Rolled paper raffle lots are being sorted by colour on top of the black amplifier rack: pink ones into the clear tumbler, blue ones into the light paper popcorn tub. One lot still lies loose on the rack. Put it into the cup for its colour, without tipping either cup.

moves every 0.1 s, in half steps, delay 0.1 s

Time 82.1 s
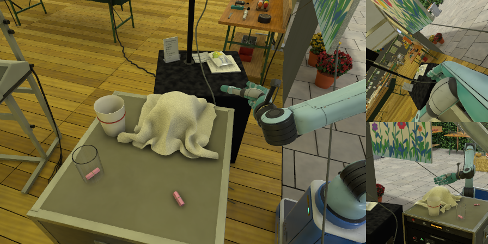C544 R551614415438517576577531556114t518487647i525624648m505625649r485625645l467623622e665568369

hold
Rm500498500
Ri497500500m500477498r500488501l500497501
Ri495500500m500448482r500451492l502474508
Ri494500499m502437454r502431465l507437495
Rm503457450r503444438l509430461
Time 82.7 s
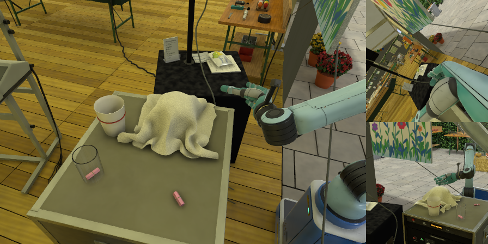C544 R551614415438517576577531556097t518487647i521623648m504581637r485587641l468603629e665568369

Ri498502499m502483467r503476447l506457446
Rm501496488l501490460
Rm500499493l500501485
Ri499500500m500500494r500500498l500502494
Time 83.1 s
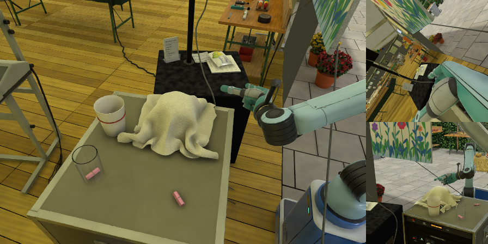C544 R551614415438517576577531556081t518487647i518621649m507552594r488548580l474545575e665568369

R500500500502496499500t500503501i500496500
R499500498503488496500t500507501i500493500
R497500495504480494500t500510501i500491500
R497498490507472492500t500510500i500491500
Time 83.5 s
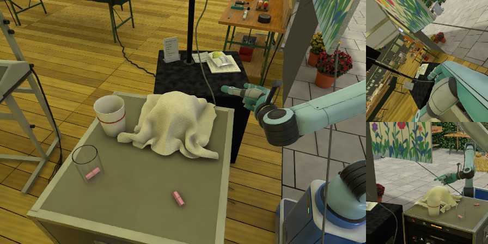C544 R551615414434517574575529560072t518493648i518614649m507552588r488548579l474547572e666568369

R495498487509466491500t500510500i500490500
R496496484511460490500t500510500i500490498
R494496480510458488500t500510500i500490492
R496496475510458488500t500510495i500490486
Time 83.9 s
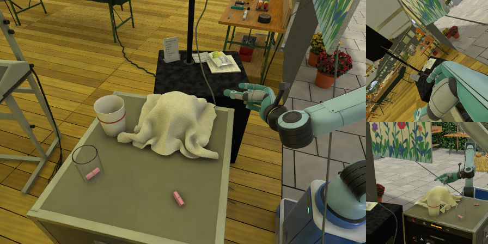C544 R549614412423517561564522574055t518504648i518602649m507552588r488548579l474547572e675567370

R494496471510458488500t500510488i501491484
R492496468511458490500t500509484i501492489
R492494466511458490500t501507485i501496495
R490494463511458490500t501505492i501497499
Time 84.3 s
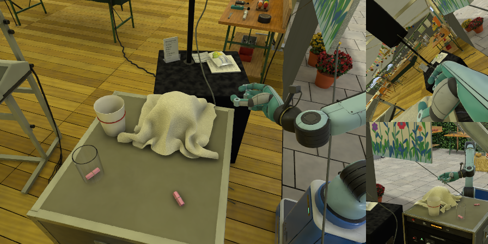C544 R547614405410520538541512591032t519520634i519587630m507552588r488548579l474547572e687568373

R491494460511458490500t500505497
R490494458511456490500t500504499
R489494456511456490500
R485494454512458489500t500498501i500499500
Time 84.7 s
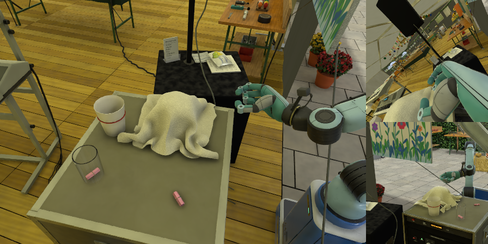C544 R545613397404524515516503599025t519526628i520585630m507552588r488548579l474547572e696569374

R483494450512458489500t501501500
R481496449512458489500
R481496449512458492500t500502499
R480496447512458492500
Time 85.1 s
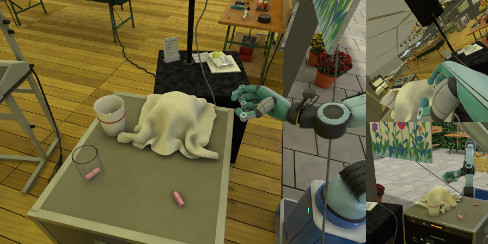C544 R542612388405530495493496600024t520526628i520584630m507552588r488548579l474547572e703570374

R477496447513458491500
R475496448513458491500
R473496447513458491500
R473498447513458491500
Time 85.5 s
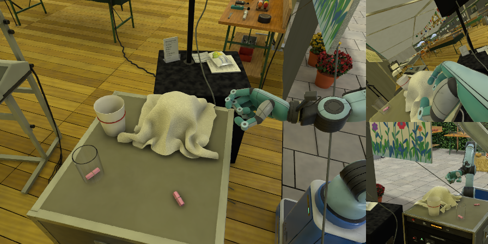C544 R537612375412537471465488593023t520527628i520584630m507552588r488548579l474547572e704570373

R470498446515458490500
R469498444515458490500
R467500445513458491500
R466502448513458491500
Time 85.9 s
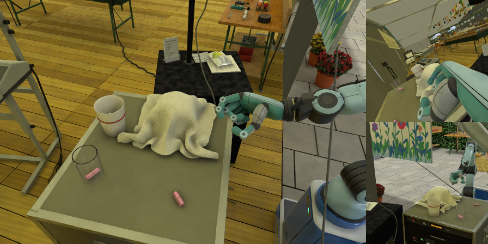C544 R532613364424546453441483579023t520527628i520584630m507552588r488548579l474547572e701569372

R465504449515460490500
R463504449515460490500
R462504448515460490500e440516497
R461504450515460490500
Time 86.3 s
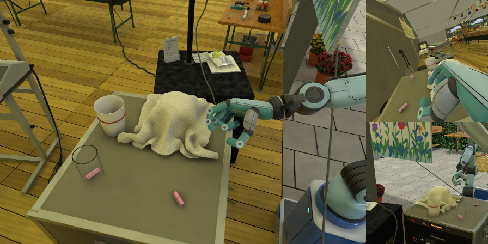C544 R527614354441556441422481560023t520527628i520584630m507552588r488548579l474547572e694574371

R457506452515460490500
R457510455515460490500
R456512458515460490500
R457514459515460490500
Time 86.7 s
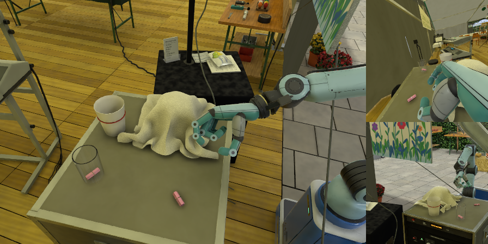C544 R520616345461566435409482536023t520527628i520584630m507552588r488548579l474547572e681575371

R456514462515460490500
R454516463514460488500
R456520467514460488500
R455522469516460487500
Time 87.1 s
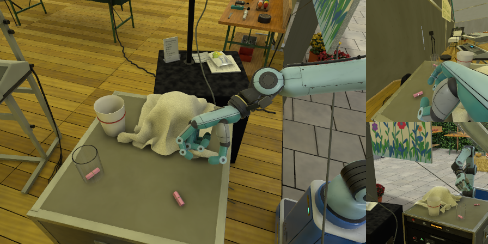C544 R513619338483574435401487511023t520527628i520584630m507552588r488548579l474547572e664575371

R455524474517460489500
R457526477516460487500
R459530481514464488500
R461532486512470489500
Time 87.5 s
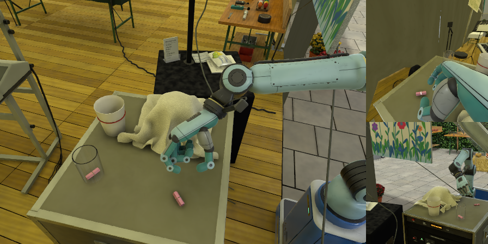C544 R508624334502581441401494488023t520527628i520584630m507552588r488548579l474547572e645577372

R464536491508478494500
R467538497
R473532500
R483520502
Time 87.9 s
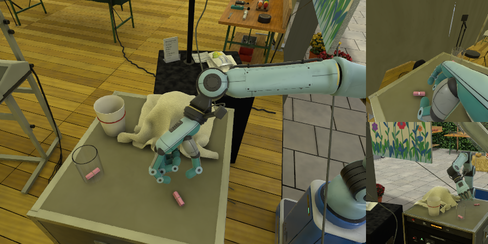C544 R501631332515584448404500472023t520527628i520584630m507552588r488548579l474547572e630582372

hold
hold
R502500499500500500500
hold
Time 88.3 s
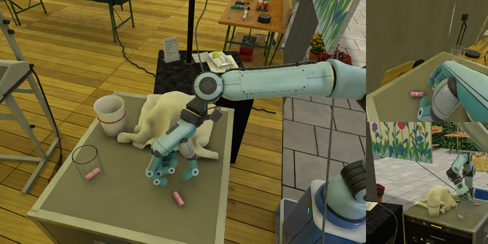C544 R499633332515584447404500472023t520527628i520584630m507552588r488548579l474547572e628583372

hold
hold
R503504487t500503500i500496500
R507510474500498500500t500501500i500498500l501500499
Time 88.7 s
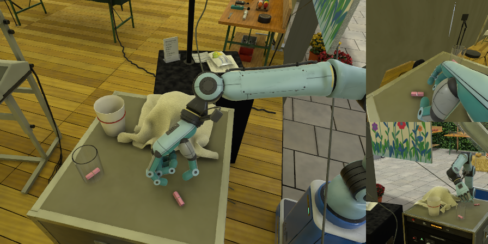C544 R499633332515584447404500472023t520527628i520584630m507552588r488548579l474547572e628583372

R511520461502496499500t500503499i500497499m500500498r500500498l501500498
R513530460502496499500t500501500i500499500m500500501r500500499l500499500
R510536468500496500500i500499500m500500501
R506538481t500502500i500496499m500500499r500500499l500500499
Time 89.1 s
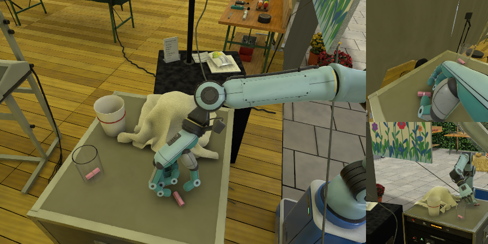C544 R501636326516584448404500471019t520530627i520581629m507552587r488548578l475547570e628583370

R501530493500498500500t501501500i500499500m500501500r500500501l501500500
R501522497t500502500i500498500m500500499l501500500
R500512500t501500500i500501500m500500501
Ri500501500
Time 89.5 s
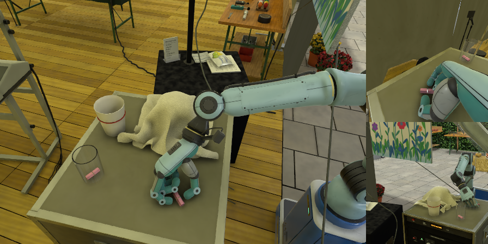C544 R502642324517584449405500469016t520532628i520579629m507552587r488548578l475546571e628584370

Rt500500501
Rt500503501i500497501
Rt500504501i500496501
Rt500505500
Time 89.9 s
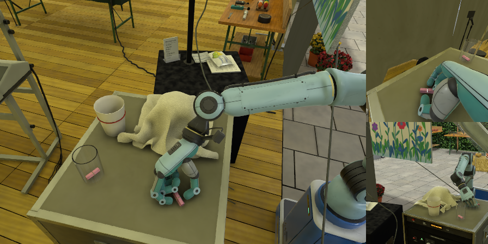C544 R502642324517584449405500469014t521533628i521578629m507552588r488548578l475546571e628584370

Ri500495500
Ri500495500
Rt499502500i500495500
Rt499502500i500495500
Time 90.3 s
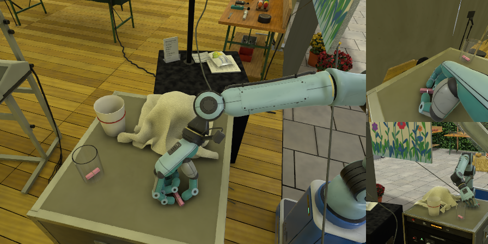C544 R502642324517584449405500469008t521537628i521573630m507552588r488548578l475546571e628584370

Rt499503500i500495500
Ri501495500
Rt500503500i501495500
Rt500499500i500499500
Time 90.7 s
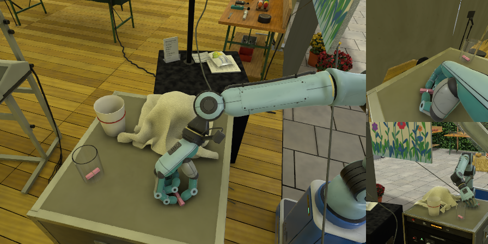C544 R502642324517584449405500469003t521539628i522568630m507552588r488548578l475546571e628584370

Rt500502499i500498499m500500499r500500499
Rt500504498i501496498m500500496r500500497l500500497
Rt500506497i501495497r500500496l501500497
Rm500500496r500500496l501501497
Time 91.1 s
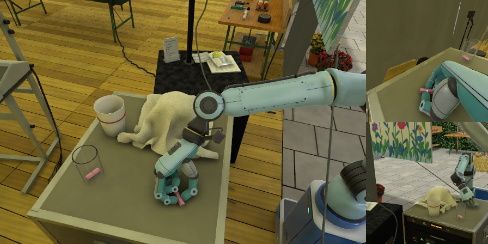C544 R502642324517584449405500469002t521539628i522566629m507552585r488547576l475546569e628584369

Rt500507498i501495498m500500496r500500497l501501497
Rm500500496r500500497l501501497
Rm500500496r500501497l500500497
Ri500495498m500500496r500501497l500500497
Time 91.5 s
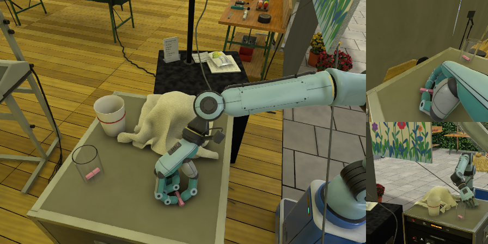C544 R502642324517584449405500469001t522540628i523566629m508552580r489547572l475547565e628584370

Rm500500497r500501497
R500498500m500501497r499501497l500501498
R500488500
R498470501
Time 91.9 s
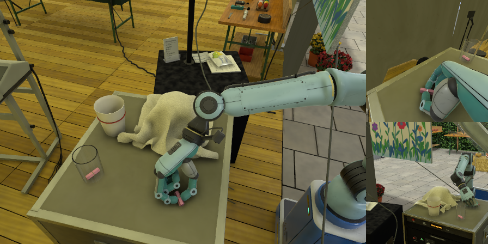C544 R502642324517584449405500469001t521540628i522566629m508552576r488549569l475548562e628584370

R496448502498504501500t500504498i501497498m500501499r500502499l500501499
R483428506496510500500t500502499i501498499m500500501l500501500
R466414513493522499500i500498499m500500502r500501501l500500501
R445412519491530500500m500499503r500500502l501500502
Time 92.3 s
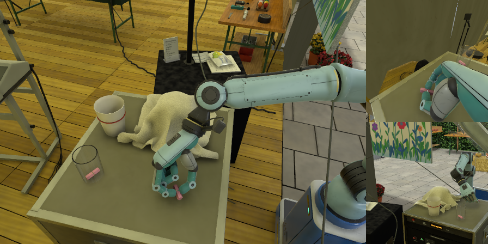C544 R500632325515583447404500473001t521541628i523566629m508553576r488550567l474549561e628583370

R429418523489536501500t500503499i500497499r500499502l501499502
R415432528487536502500t500504498
R406444531488536502500i501496498
R398454534487538502500t500505498i501495498m500501499r500501498l500501499
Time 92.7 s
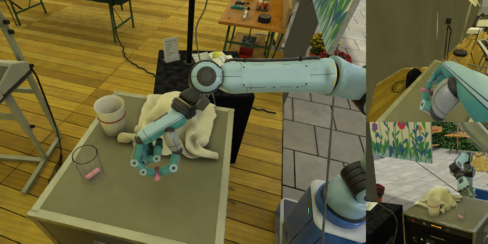C544 R486618329503579439400499494000t521541628i522566630m508552578r488549570l475548564e624582370

R396464533487538502500m500501498l500501498
R393472533487538502500t500506497i501494497m500501498r500501498
R391480533487538502500m500500498r499501498l500501498
R395486532488536504500
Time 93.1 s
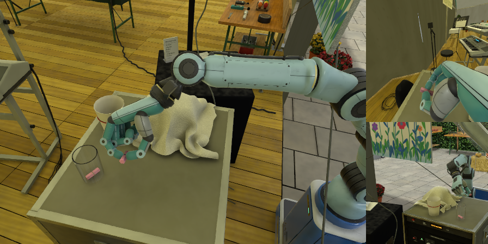C544 R466611335488575434402499517001t521541628i522566630m508553576r488550568l474549562e613587371

R402494528488534504500m500500499
R417498522492526502500
R435504518494516501500
R455506512498508501500
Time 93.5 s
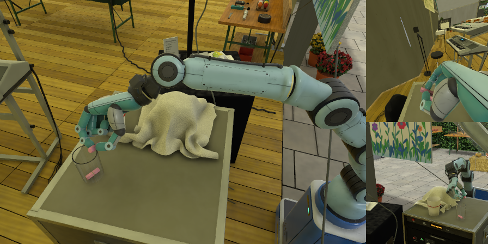C544 R449609340475570433406500535001t521541628i522566630m508553575r488551567l474550561e600595371

R474504507499504503500i501495497
R488500504t500504498i500497498
Rt500503499i500497499m500500502r500500502l501499502
Rm500499503r500499503
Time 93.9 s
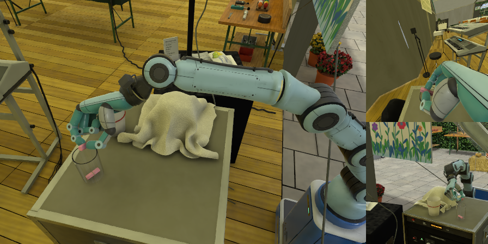C544 R444610341473570434407500537001t521541628i522566630m508553575r488551567l474550561e594599371

Rm500499504l501499502
Rl501499502
hold
R496504497
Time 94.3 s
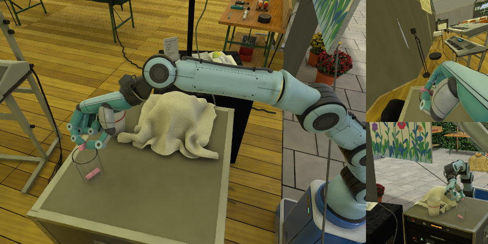C544 R444610341473570434407500538000t521541628i522566630m508552579r488550570l474548564e594599371

R491512496
R488522495
R488528495
R492528497499500498500
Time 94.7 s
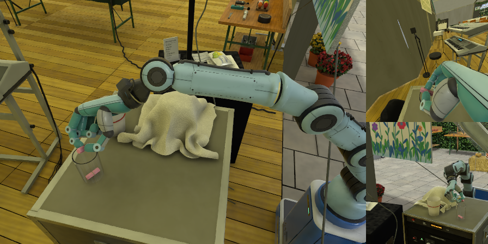C544 R442612341473570434407500537000t521541628i522566630m508552579r488550570l474548564e593600371

R495522498
R497514499t500501499i500499499
Rt501500500i500499500
Rt500499500i500501500
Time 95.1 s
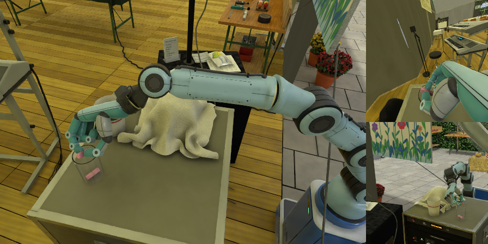C544 R441616340473570433407500537000t521541628i522566630m508552579r488550570l474548564e592601370

Rt500499500
Rt500498500i500502500
Rt499497500i499506500m500500503r500500502l500500502
Rt499494500i499509499m500498504r500498504
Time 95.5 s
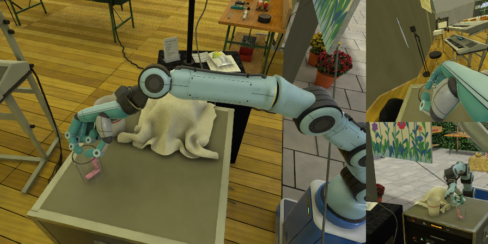C544 R441616340473570433407500538003t521539628i522568630m508552579r488550570l474548564e592601370

Rm500498505r500498504
Rt500498500m500499504r500498504l500500502
Rt500501500m500501505r500499503
R501492502r500500503l500500502
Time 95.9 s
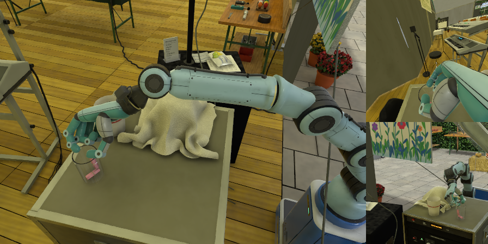C544 R441616340473570433407500538011t521535628i521576629m508550585r488547575l474548567e592601370

R503476501l501500502
R507454501r500501502
R514434502l501500501
R531422504t499496500i499504500r500500501l500499501
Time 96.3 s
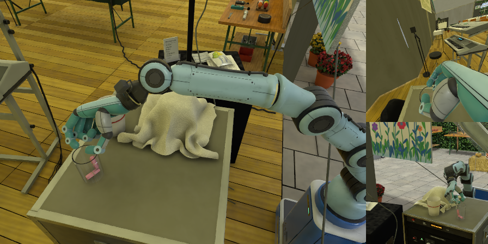C544 R442611340473570433407500538010t521536628i521576629m508551588r488548578l474548569e592601370

R548414507t499492501i499507500l500499501
R567416508t499489501i499510500
R577428510t499489503i499510503l501499501
R574448509t498490508i498510509
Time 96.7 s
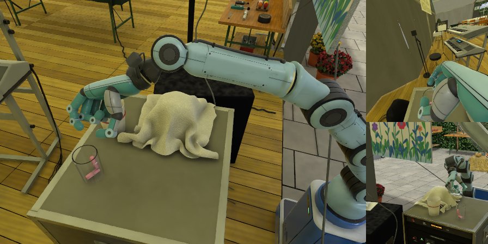C544 R451596341473569433407500538025t520526629i520585630m508551588r488548579l474547570e597596371

R563464508t497490513i498510513
R544480507t499492514i499507514
R524490503t503491510i500509510
Rt503492505i501508505
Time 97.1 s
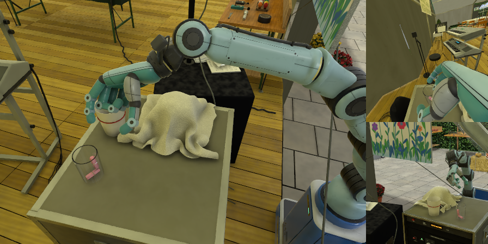C544 R462590343473569433407500538044t517513645i518599647m508551588r488548579l475546571e610587371

Rt500489502i500511501
Rt501488500i500511500
Rt502487500i500511500
Rt499489499i500510499
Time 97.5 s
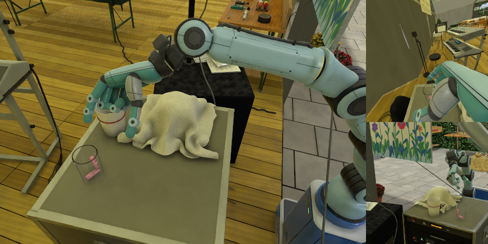C544 R462590343473570433407500538066t520499648i518614649m508551588r488548579l475546571e611586371

Rt497490499i500509499
hold
hold
hold
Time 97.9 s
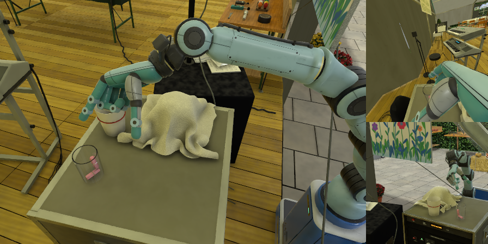C544 R462590343473570433407500538083t518487647i518624648m508551588r488548579l475546571e611586371

hold
hold
hold
hold
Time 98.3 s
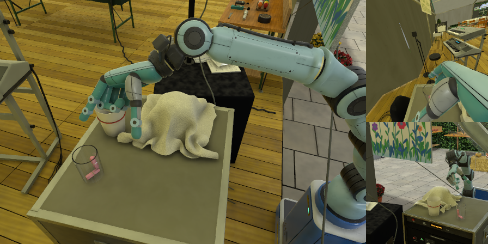C544 R462590343473570433407500538083t518487647i518623648m508551588r488548579l475546571e611586371

hold
hold
hold
hold
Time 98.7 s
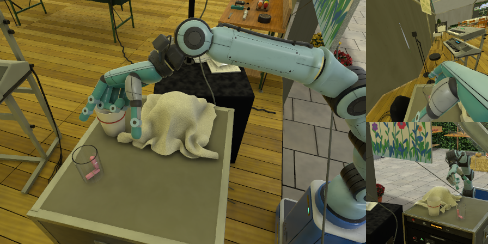C544 R462590343473570433407500538083t518487647i518623648m508551588r488548579l475546571e611586371

hold
hold
hold
hold
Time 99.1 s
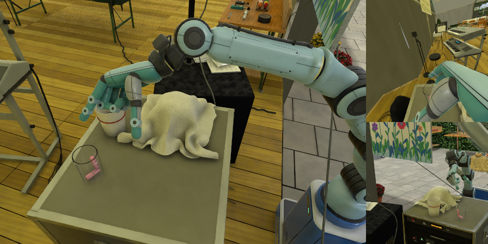C544 R462590343473570433407500538083t518487647i518623648m508551588r488548579l475546571e611586371

done
